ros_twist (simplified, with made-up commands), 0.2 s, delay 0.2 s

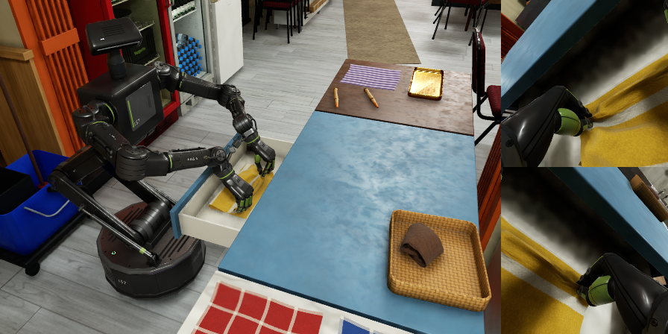R 567 -118 683, -7 -1 -100, 100 -2 -7, 0, tips 15 37 124, 22 49 125, 4 50 127, -13 47 122, -28 49 110. L 567 98 685, -8 1 -100, -100 0 8, 0, tips 15 -37 126, 21 -51 126, 3 -51 127, -13 -47 121, -28 -49 109. Base. Camera 1051 -1153 1661, -32 75 -58, 92 38 -3

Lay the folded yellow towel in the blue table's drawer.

right_twist: {linear: {x: 0.000, y: 0.000, z: 0.000}, angular: {x: 0.00, y: 0.00, z: 0.00}}
right_gripper: {position: 0.000}
right_thumb: {thumb_x: 0.000, thumb_y: 0.000, thumb_z: 0.000}
right_index: {index_x: 0.000, index_y: 0.000, index_z: 0.000}
right_middle: {middle_x: 0.000, middle_y: 0.000, middle_z: 0.000}
right_ring: {ring_x: 0.000, ring_y: 0.000, ring_z: 0.000}
right_little: {little_x: 0.000, little_y: 0.000, little_z: 0.000}
left_twist: {linear: {x: 0.000, y: 0.002, z: -0.003}, angular: {x: 0.03, y: -0.03, z: 0.00}}
left_gripper: {position: 0.000}
left_thumb: {thumb_x: 0.000, thumb_y: 0.000, thumb_z: 0.000}
left_index: {index_x: 0.000, index_y: 0.000, index_z: 0.000}
left_middle: {middle_x: 0.000, middle_y: 0.000, middle_z: 0.000}
left_ring: {ring_x: 0.000, ring_y: 0.000, ring_z: 0.000}
left_little: {little_x: 0.000, little_y: 0.000, little_z: 0.000}
cmd_vel: {linear: {x: 0.000, y: 0.000}, angular: {z: 0.00}}
